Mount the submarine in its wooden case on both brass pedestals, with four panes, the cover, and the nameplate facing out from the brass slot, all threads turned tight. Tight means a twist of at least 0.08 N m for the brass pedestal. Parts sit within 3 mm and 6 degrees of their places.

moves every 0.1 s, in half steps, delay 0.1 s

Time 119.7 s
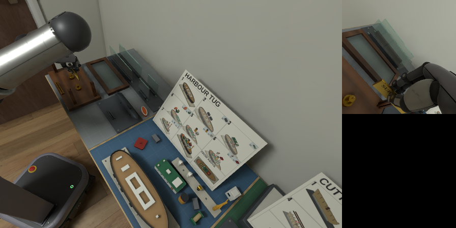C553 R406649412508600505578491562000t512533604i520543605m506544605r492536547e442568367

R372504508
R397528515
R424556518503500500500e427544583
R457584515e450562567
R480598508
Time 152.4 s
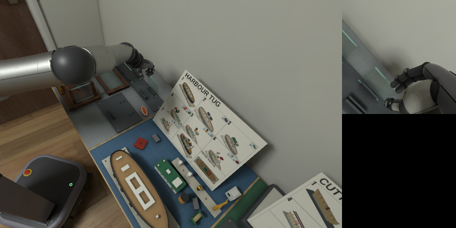C553 R491652419503600502579496561017t512524605i520554605m505555605r492534555e453576338

hold
hold
R508498512
R523498522
R542504537
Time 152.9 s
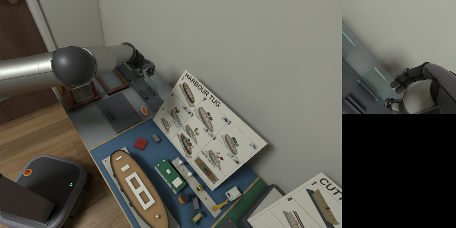C553 R493652420503600502579496561017t512524605i520554605m505555605r492534555e453576340

R552510548500498500500
R542524540
R524530527
R509524510
R503512503
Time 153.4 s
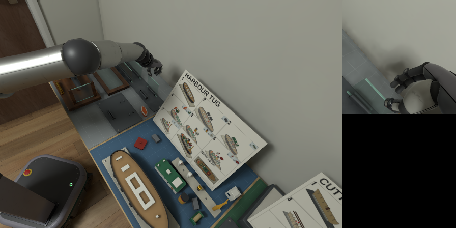C553 R501656427502600502578497562017t512524605i520554605m505555605r492534555e452579350

hold
hold
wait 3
R496496498
hold
hold
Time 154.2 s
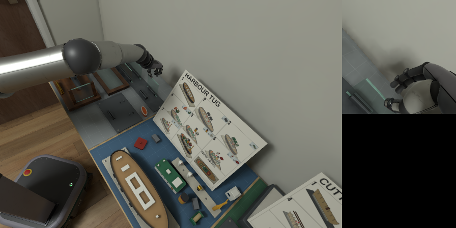C553 R501657427503600502578497562017t512524605i520554605m505555605r492534555e452580351

R497498500
hold
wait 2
R499518501
R501538504499500499500
R501552504
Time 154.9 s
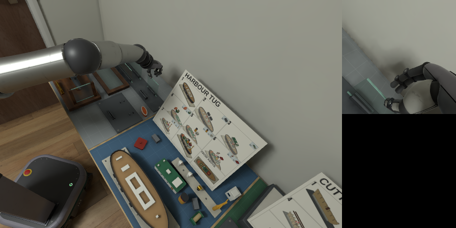C553 R501659428503600502578497562017t512524605i520554605m505555605r492534555e452581352

R500552503
R499536499
R499518499
hold
hold
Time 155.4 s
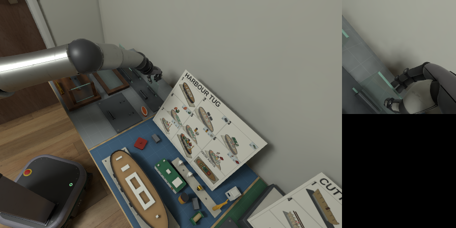C553 R501667428503600502578497562017t512524605i520554605m505555605r492534555e452583356

hold
Rt500506500i500495500m500496500
hold
Rt500506500i500495500m500496500
Rt500505500i500495500m500495500
Rt500505500i500495500
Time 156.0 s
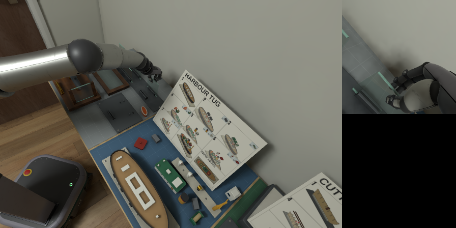C553 R501667428503600502578496562005t512531605i520548605m505549605r492534555e452583356

Rt500505500i500495500m500495500
Ri500496500m500495500
Rt500501499i500500499m500497500
Rt501508497i499496498m500499498
Rt502514495i498494498m499497498r500500498
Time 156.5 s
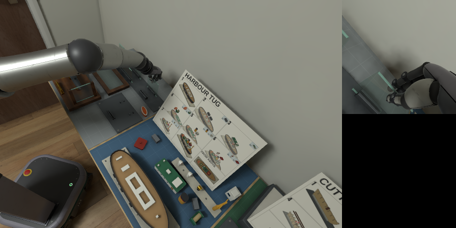C553 R501667428503600502578497562000t512533605i520545605m506546605r492534555e452583356

Rt502518493i498492497m499495496
Rt502516494m499494497r500500497
R496486498
R497462500r500500498
R497428500m500494497r500500498
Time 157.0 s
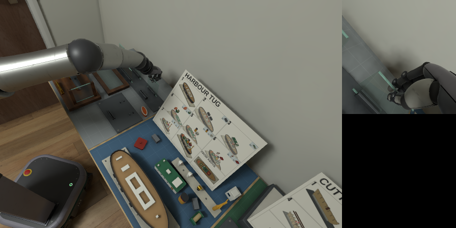C553 R501665428503600502578497562000t512535605i521545606m505546605r492534552e452583355

R497394500
R496372498r500500498
R496362498
R473376503500508500500r500501498
R436406510500524500500
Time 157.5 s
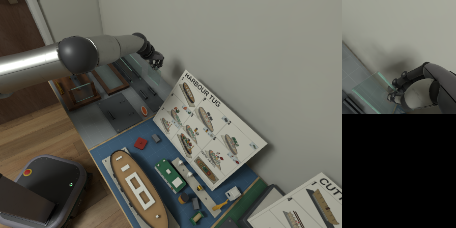C553 R500640428503600502579496561000t512535605i521545605m505546605r492534549e451575347

R399440517499538499500
R374470522497548497500r500501499
R364488523499552496500
R360498525500552497500
R360498525500552497500
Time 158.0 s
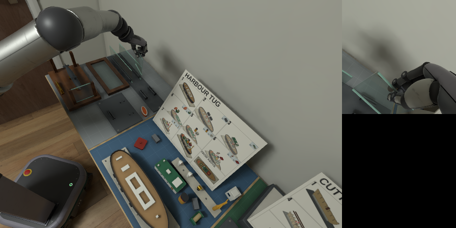C553 R476633433505600500594495533000t512535605i521545605m505546605r492535548e442560355

R360500525500554497500
R357500525500554497500
R357500525500554497500
R357498525499552499500
R360498525500552500500
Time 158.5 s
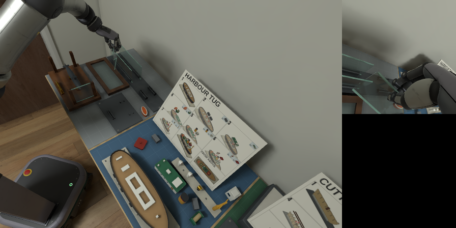C553 R447633438507600498600492494000t512535605i521545605m505546605r492536548e427555374

R360498525500552500500
R360500525500552497500
R357500525500552497500
R357500525500552497500
R357498525499552499500
